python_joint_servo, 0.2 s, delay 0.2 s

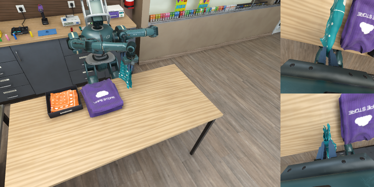R joints 112 -17 -99 40 -60 100 58, 479 115 271, -10 0 -99, -1 -100 0, 10. L joints 116 41 -85 126 112 -95 87, 325 119 268, 11 0 -99, 0 -100 0, 9. Torso joints 353. Base. Camera 1463 -312 1102, -61 34 -72, 43 90 6
right.servo_j([1.958, -0.289, -1.732, 0.703, -1.043, 1.741, 1.005])
right.gripper.move(0.010)
left.servo_j([2.017, 0.710, -1.486, 2.203, 1.956, -1.658, 1.518])
left.gripper.move(0.009)
torso.move(0.353)
base.move(0.000, 0.000, 0.000)

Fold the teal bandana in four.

right.servo_j([1.958, -0.290, -1.732, 0.701, -1.043, 1.742, 1.004])
right.gripper.move(0.002)
left.servo_j([2.017, 0.711, -1.486, 2.204, 1.956, -1.658, 1.517])
left.gripper.move(0.005)
base.move(-0.004, -0.070, 0.000)
